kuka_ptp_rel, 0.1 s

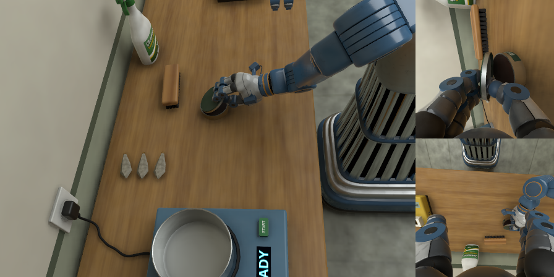R joints -32 41 3 92 -21 60 -43, 442 69 285, 0 0 -100, 0 100 0, 115, tips 0 -72 116, 15 70 117, -15 70 117. L joints 34 68 16 106 -19 -61 -33, 604 234 64, 95 -3 -32, -32 1 -95, 0, tips 0 9 114, 15 -12 119, -15 -12 119. Torso joints 285. Camera 457 861 868, 18 -51 -84, -98 -8 -17

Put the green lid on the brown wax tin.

R: PTP_REL {A1 -0.01, A2 -0.04, A3 0.00, A4 0.05, A5 0.00, A6 -0.02, A7 0.01}
L: PTP_REL {A1 -1.24, A2 -1.67, A3 -0.34, A4 0.25, A5 3.59, A6 3.87, A7 -0.81}
L: GRIP(5.9)
L: SET_thumb({thumb_x 0.0, thumb_y 3.0, thumb_z 0.1})
L: SET_index({index_x 0.0, index_y -2.1, index_z -1.3})
L: SET_middle({middle_x 0.0, middle_y -2.1, middle_z -1.3})
